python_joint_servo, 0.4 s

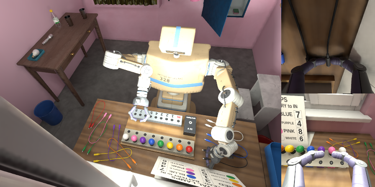R joints 140 18 -103 128 -84 -21 -70, 495 -160 188, 84 0 -54, 0 -100 0, 17, tips 0 -17 130, 0 16 130. L joints 114 9 -141 41 -57 56 -44, 567 253 -1, 1 -21 -98, 100 8 0, 10, tips 0 14 130, 0 -13 130. Torso joints 306. Base. Camera 903 44 1048, -56 -22 -80, -24 97 -10
right.servo_j([2.439, 0.315, -1.800, 2.230, -1.468, -0.366, -1.219])
right.gripper.move(0.017)
right.move_thumb(0.000, -0.017, 0.130)
right.move_index(0.000, 0.016, 0.130)
left.servo_j([1.984, 0.157, -2.454, 0.708, -1.003, 0.976, -0.762])
left.gripper.move(0.010)
left.move_thumb(0.000, 0.014, 0.130)
left.move_index(0.000, -0.013, 0.130)
torso.move(0.306)
base.move(0.000, 0.000, 0.000)

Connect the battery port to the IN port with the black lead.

right.move_index(0.000, 0.016, 0.131)
left.servo_j([1.981, 0.157, -2.452, 0.708, -1.001, 0.974, -0.761])
left.gripper.move(0.000)
left.move_thumb(0.000, 0.004, 0.124)
left.move_index(0.000, 0.003, 0.120)
